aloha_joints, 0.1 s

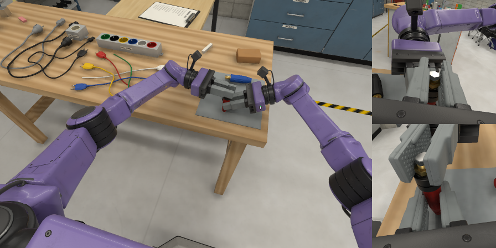R joints 68 11 109 35 108 91 -122, 613 18 41, -19 91 -37, 98 20 0, 21. L joints 63 19 113 43 128 91 -126, 613 12 100, -13 -99 0, -99 13 1, 18. Torso joints 673. Camera 117 20 576, 56 16 -81, 28 -96 0
[1.101, 0.329, 1.972, 0.757, 2.239, 1.584, -2.195, 0.19, 1.183, 0.190, 1.907, 0.618, 1.887, 1.588, -2.121, 0.22, 0.673]

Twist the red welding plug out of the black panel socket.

[1.102, 0.309, 1.961, 0.712, 2.227, 1.599, -2.214, 0.00, 1.192, 0.170, 1.903, 0.575, 1.886, 1.608, -2.141, 0.00, 0.672]
